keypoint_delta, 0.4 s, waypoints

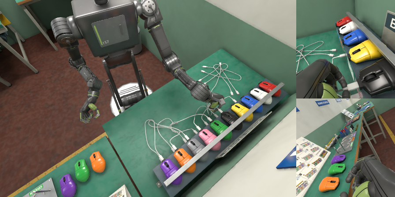R -348 750 277, 48 35 -81, -86 1 -51, 10, tips 17 29 107, 18 65 108, 6 43 74, -10 40 66, -22 39 59. L 349 758 334, 26 89 -38, -78 -4 -63, 0, tips 17 -36 107, 19 -53 108, 7 -44 64, -10 -42 57, -22 -42 51. Base. Camera 855, -5 87 48, 100 5 0

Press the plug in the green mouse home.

R500500501504499502496499497t500499499i500500500m500500500r500500500l500500500 L500500499491500493510501509t500508501i498487499m500501510r500502508l501503507 B500501500
